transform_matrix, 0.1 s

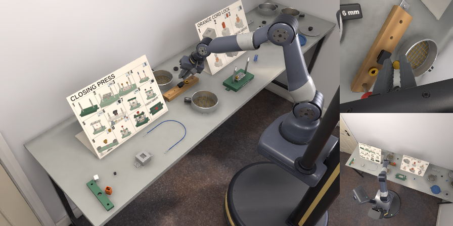R 623 186 123, 44 17 -88, 54 74 41, 13. Base. Camera -168 1090 1060, 49 -51 -71, -72 -70 0
matrix: -0.720 0.537 0.440 0.623 0.653 0.738 0.168 0.186 -0.234 0.408 -0.882 0.123; gripper: 0.013
base: 0.000 0.000 0.000

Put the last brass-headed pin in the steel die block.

matrix: -0.793 0.413 0.448 0.620 0.527 0.834 0.164 0.180 -0.305 0.366 -0.879 0.124; gripper: 0.008
